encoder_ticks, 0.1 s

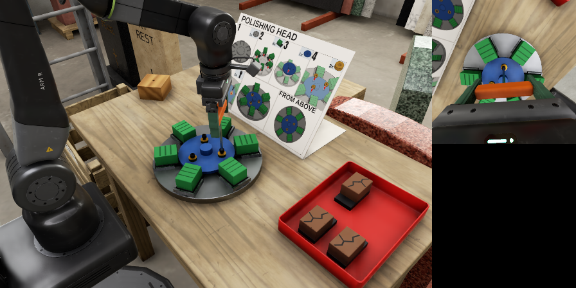R joints 4 20 95 -1 65 -134, 462 -100 155, 0 -2 -100, -77 -64 1, 95. Torso joints 415. Base. Camera 67 -642 631, 44 63 -64, 79 -61 -6
2097,2279,3128,2034,2784,529,95,415,0,0,2048

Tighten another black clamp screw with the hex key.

2098,2282,3132,2034,2779,530,85,415,0,0,2048
